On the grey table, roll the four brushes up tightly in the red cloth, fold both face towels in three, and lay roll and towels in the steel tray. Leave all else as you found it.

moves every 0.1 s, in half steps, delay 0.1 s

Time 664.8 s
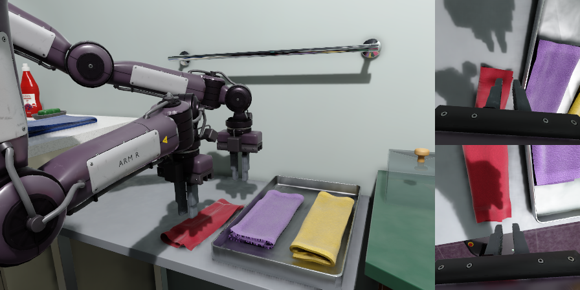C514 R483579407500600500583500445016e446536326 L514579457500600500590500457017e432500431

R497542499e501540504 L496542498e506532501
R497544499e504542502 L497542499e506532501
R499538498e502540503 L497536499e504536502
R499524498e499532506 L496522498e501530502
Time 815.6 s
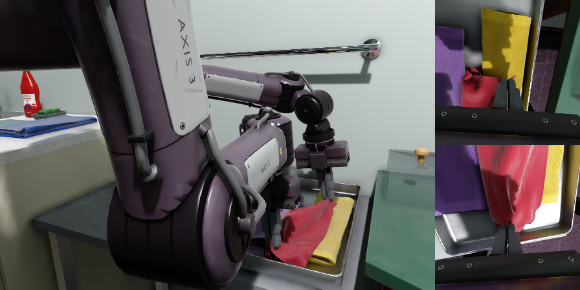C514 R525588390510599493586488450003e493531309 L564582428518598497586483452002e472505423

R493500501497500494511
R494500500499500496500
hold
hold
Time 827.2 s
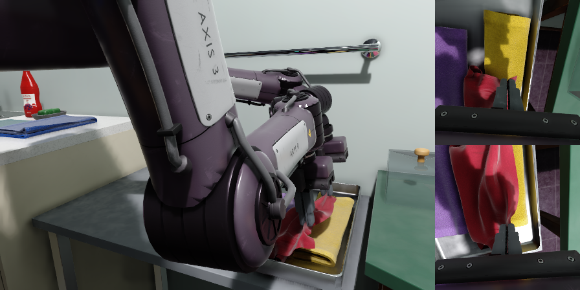C514 R542579395516599501584487447002e499530311 L563579428518598497586482452002e471506423

R497488500500502500500 L496488501
R497488500 L494486500
R497488500500502500500 L494486500
R496490498 L494486500
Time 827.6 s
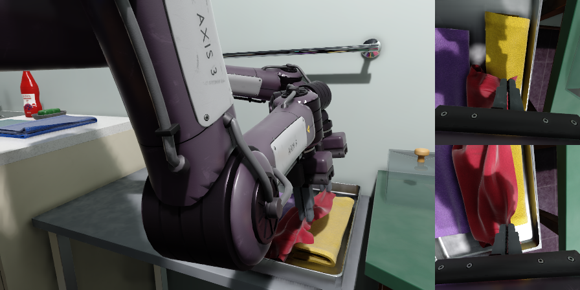C514 R542577395515599500583487446002e499530312 L562577428518598496585483451002e471505424

R496490498500502500500 L493486501
R499488499 L493486501
R499488499501502499500 L496486501
R497490500 L496486498499500501500
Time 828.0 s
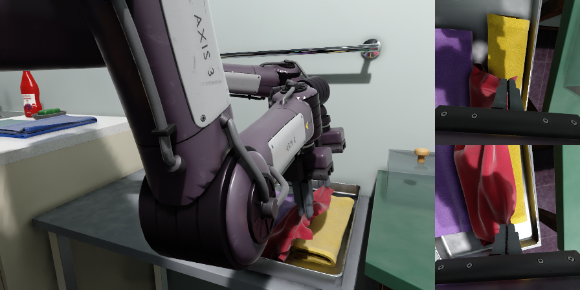C514 R542575395515599500583487445002e498530313 L562574429518598496586483451002e470506424

R497490500500502500500 L494486500
R497488500 L494488500
L496492501
hold
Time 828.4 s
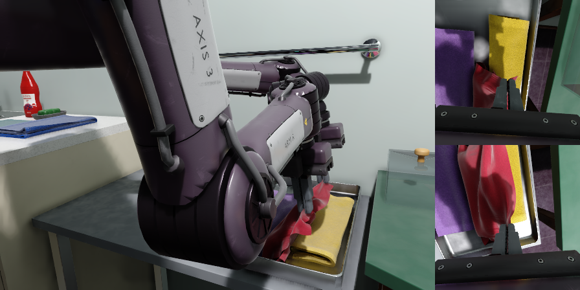C514 R541573395516599500582487444002e498530313 L561572429517598495586483451002e471505424

hold
L497498497
hold
hold
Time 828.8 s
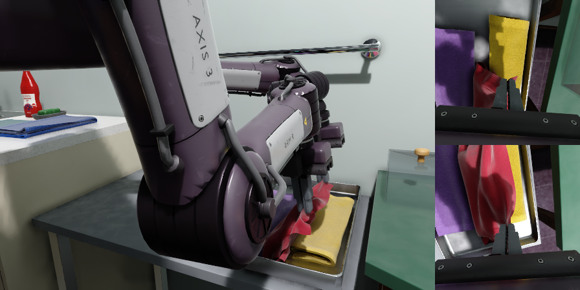C514 R541573395515599500582487444002e498530313 L561572429517598495586483451002e471505424

R501498499 L500498497
R504498496 L502498496
R506498495 L503496494
R503498494500500497500 L502498496
R504498496 L502498496500500497500
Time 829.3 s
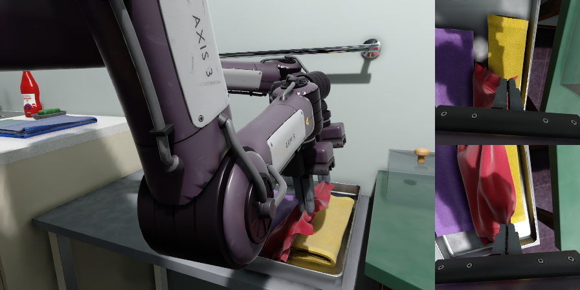C514 R542573395515599500582487444002e498530313 L562571429517598495586483451002e471505424

R504496496 L502498496
R504498496 L502498496
R504498496499502499500 L503498497
R506498495 L502498496
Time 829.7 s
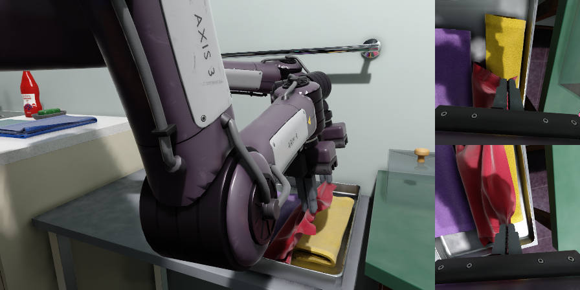C514 R543573394517599500582486444002e498530312 L563572428518598495585482451002e471505424

R503498494 L502498496499500499500
hold
R499498499
hold
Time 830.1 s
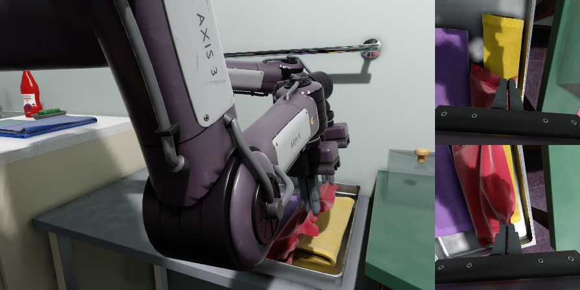C514 R544573393517599500581486444002e499530312 L563572428519598495585481451002e472505424

hold
R503504497499500499500 L503504497
R509512495499500496500 L509510495499500496500
R512514492499498496500 L510514493
R509514492497498497500 L507516493500498494500
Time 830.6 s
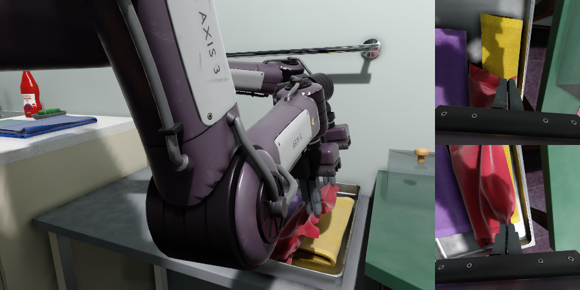C514 R545574393519598499581484444002e500529311 L565573427520598494585480451002e472504424

R507514493496500496500 L507514493499498493500
R507516496497500494500 L506516495
R506516497499500496500 L506516495499500496500
R506518495499500496500 L506516495499500496500
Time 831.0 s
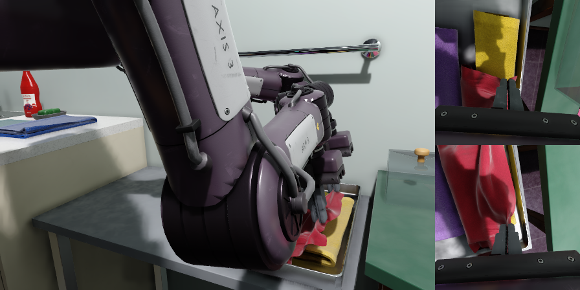C514 R548577392522598497581480445002e503529310 L567577426523597494585477452002e472505423

R503516494 L502518496499500496500
R502516496499498496500 L502516496499500496500
R503518497 L500520497499500496500
R503518497497500497500 L502520496499500496500
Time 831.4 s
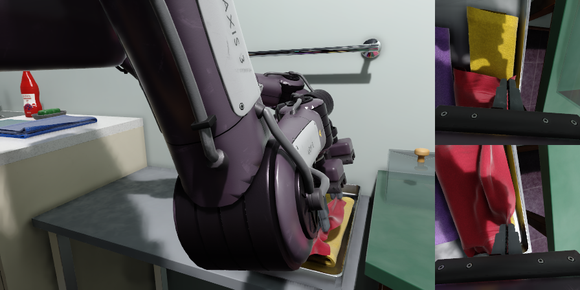C514 R549582391524597496581477445002e506528308 L568581426526596493584474453002e472505423

R501520499497500497500 L502520496499500496500
R501520499 L501520499
R500520497500498497500 L500520497499500496500
R499518499499498496500 L500518497
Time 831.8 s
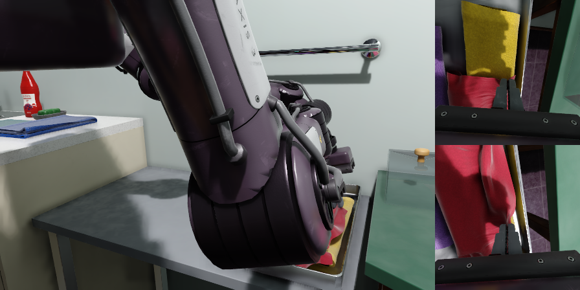C514 R550586391526596494580475446002e508528308 L569586425528596492583471453002e472505422

R499512499 L496512498499500499500
L497502500
hold
hold
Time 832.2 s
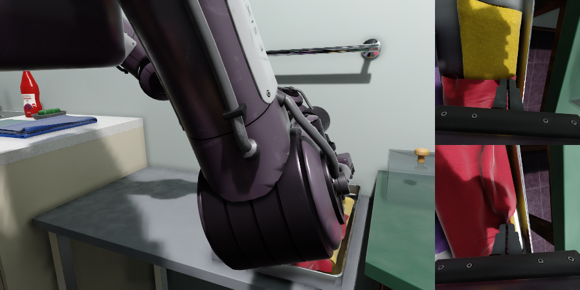C514 R550589391528596494580473447002e510527308 L569589425530595491583470453002e472505421

hold
hold
R501498499500500500514 L499498496500500500514
R503498497 L502498496
R504498496 L502496496
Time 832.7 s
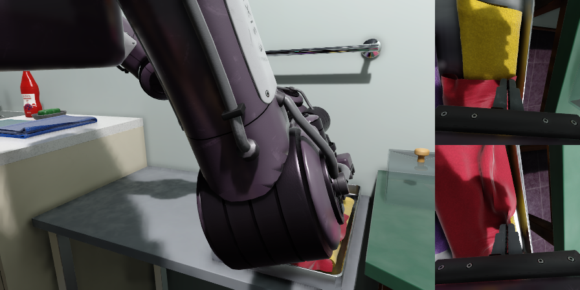C514 R550589391528596494580473447002e510527308 L569589425530595491583470453002e473505421

L502496496
R500498497
hold
R499494499 L497492500
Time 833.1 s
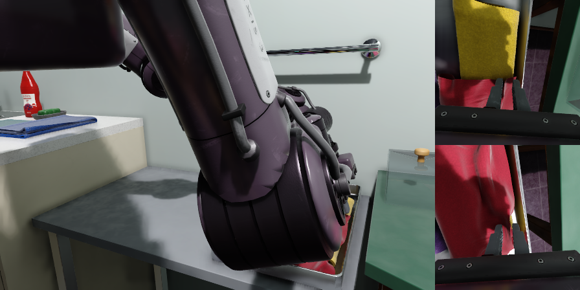C514 R551589390528596494580473447016e510527308 L570589425530595491583470453016e474504421

R499488499 L497486500
R496480498 L496480501
R494476497 L494476503
R494476497 L494476503
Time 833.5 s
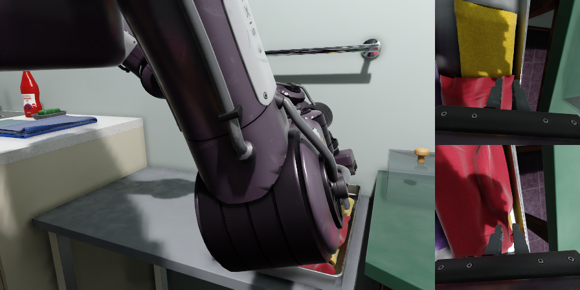C514 R551586390528596494580473447016e509527307 L570586425530595491583470453016e473505421

R493478498500500500520 L493478504500500500520
R485482498501500504500 L488480508503500506500
R476488495502500511500 L484480512505500512500
R465490491501502513500 L475480517506500513500
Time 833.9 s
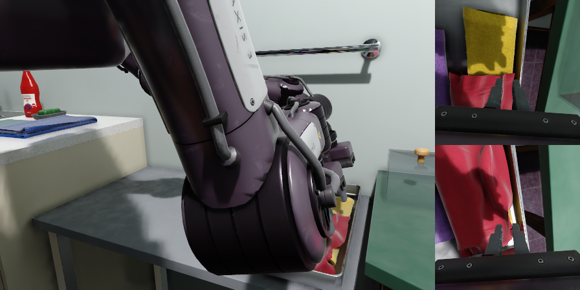C514 R548582390525597495581476447016e507528307 L569582427527596492584473453016e472505423

R458492490502502511500 L468484521506500513500
R454492491502500511500 L465488524506500513500
R455496489502500511500 L465490521506500513500
R461498493502500511500 L468494516506500513500
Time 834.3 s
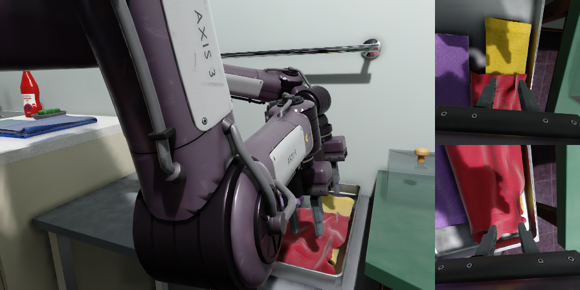C514 R541581388517598496582484446036e498530306 L564580431519598496586482452036e472503425

R466502493501500510500 L473498511505500509500
R471504494501500510500 L476502509504500507500
R471508494501498510500 L476506509505500509500
R471510494501498510500 L476508509505500509500
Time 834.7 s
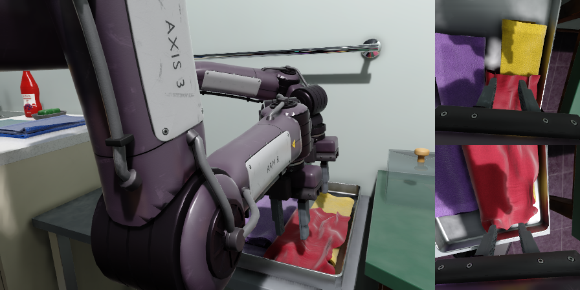C514 R532581386508600498584492446036e491531306 L557580434510599501587491451036e471504426

R476512495502500509500 L478510506504500507500
R485508495501500504500 L486506505
hold
hold
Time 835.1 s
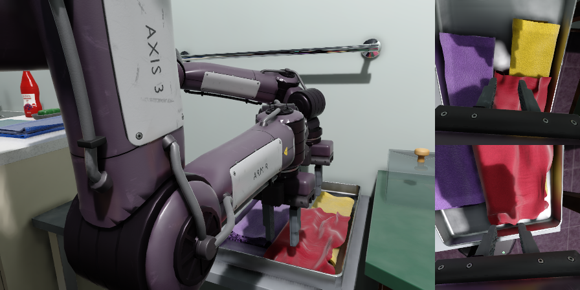C514 R528583386503600498584496446036e487532306 L554582436506600503587496451036e471504426

hold
R503508497501500501497 L499506496500500503514
R503518494503498503497 L499514496501500504500
R503522494 L500518494
R503520494500498503500 L500516494501500501500
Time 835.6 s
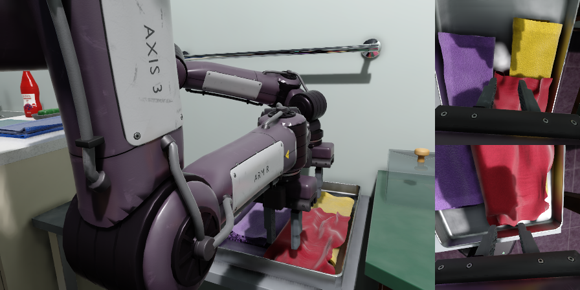C514 R529585385502600499585498447036e486532306 L554583436504600503587498451036e473502425

R504518496500498503500 L497514497503500503500
R501516499503498503500 L496514498
R499514499 L496512496501500501500
R499514499 L496510496
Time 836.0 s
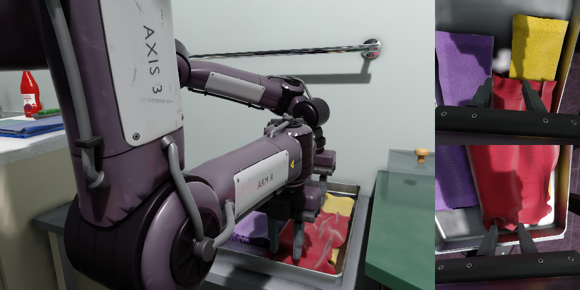C514 R530590385500600500585500448033e486532306 L554587435502600505587500451050e475501424

R501514499 L497510497
R500514500 L497512497
R499512501 L497510497
R500510503 L494508497
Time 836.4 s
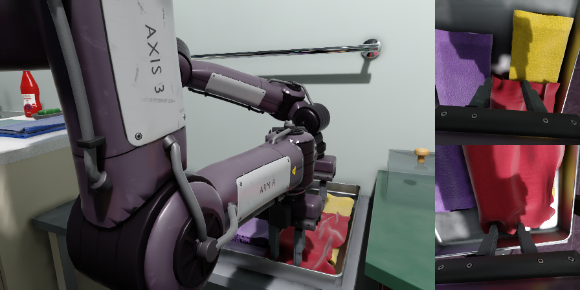C514 R530593385500600500586500448033e487532306 L554590435502600505587501451050e476501422

R500508503 L496506496
R500508503 L496506496
R500504500
L496500498
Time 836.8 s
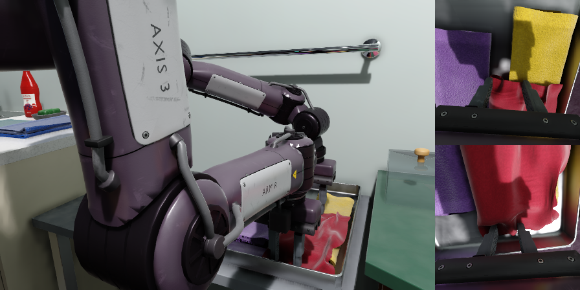C514 R530596386500600500586500448033e488532306 L554592434502600505587501451050e476501422

hold
hold
R499500499 L494496500500500500496
L492498500
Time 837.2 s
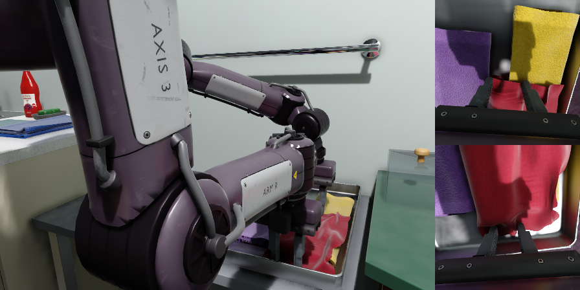C514 R530596385500600500586500448033e488532306 L554593434502600505587501451050e476501422

L490498501
L489498502500500500496
R497500500 L490498504500500500496
L491498502500500500496
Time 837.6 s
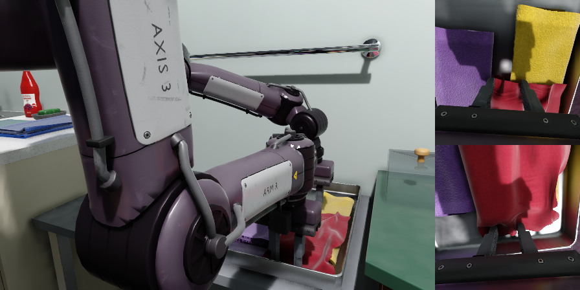C514 R530596385500600500586500448033e488532306 L553593435502600505587501451044e475502423

R500500500 L490498501500500500496
L490498501500500500496
R499500499 L490498501500500500496
L490498501500500500496
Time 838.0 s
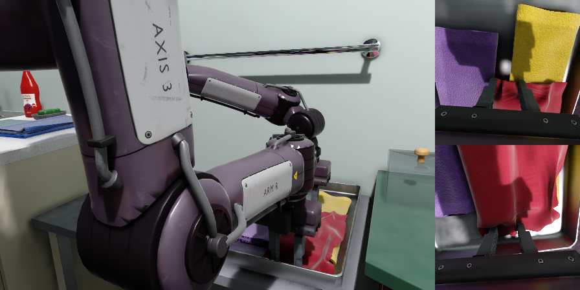C514 R530596386500600500586500448033e489532306 L552593436502600505587501451036e473503423

L493498501500500500496
L496498501500500500496
R499500499 L497498500500500500496
L496498498500500500496
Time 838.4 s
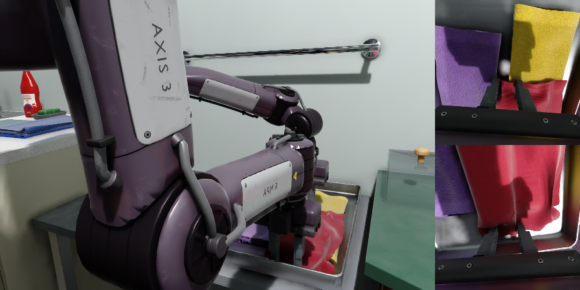C514 R530596385500600500586500448033e489532306 L551593436502600505587501451028e472504424

L496498498500500500496
L496498498500500500496
L497498500500500500496
L497498500500500500496
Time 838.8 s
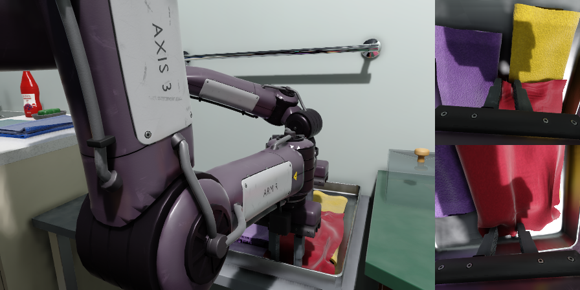C514 R530596385500600500586500448033e489532306 L550593436502600504587501451020e472504424

hold
L497498497500500500497
L497498497500500500505
L499498499
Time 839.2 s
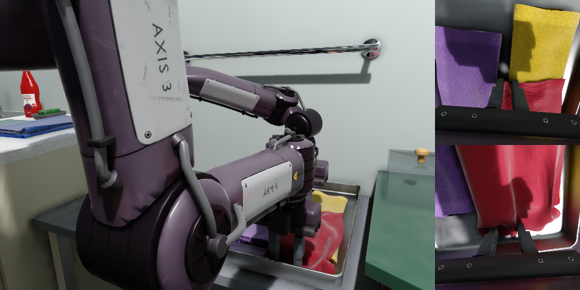C514 R530596385500600500586500448033e489532306 L550593436502600504587501451013e472504424

L500500497501500499512
L502500496
L502498496500500500512
L503496497
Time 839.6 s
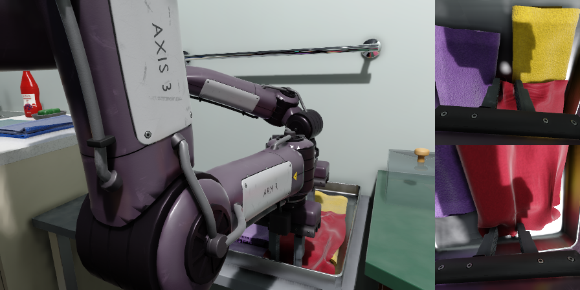C514 R530596385500600500586500448033e489532306 L551594436502600505587501451025e473504424

L502498496500500500505
L503498494
hold
L500498497
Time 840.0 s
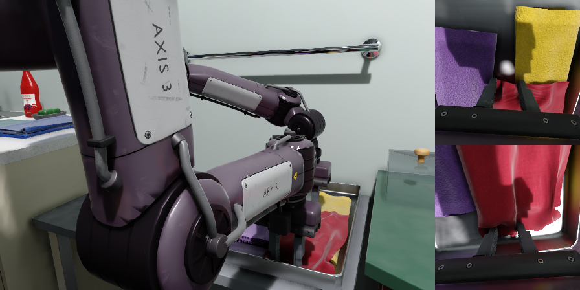C514 R530596385500600500586500448033e489532306 L552594435502600505587501451035e474502423

hold
hold
L497496497
hold
hold
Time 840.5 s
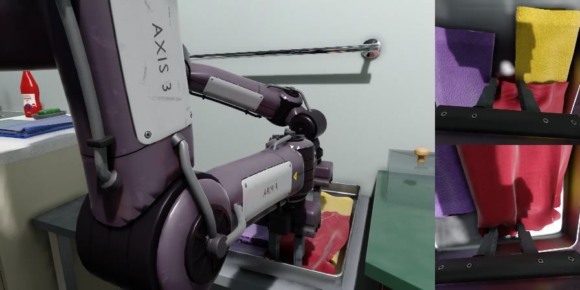C514 R530596385500600500586500448033e489532306 L553593435502600505587501451035e475502422

hold
L499490499
L497482500500500500496
L494484500
L492492500
